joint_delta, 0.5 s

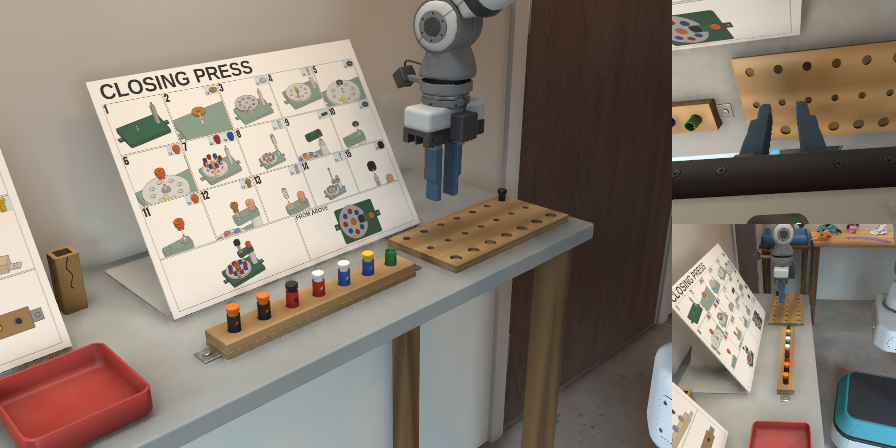R joints -24 24 107 1 49 12, 519 209 77, 0 1 -100, 21 -98 -1, 24. Torso joints 398. Camera -276 777 424, 83 -42 -38, -46 -89 -3

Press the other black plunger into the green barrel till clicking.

R629510485492503384500
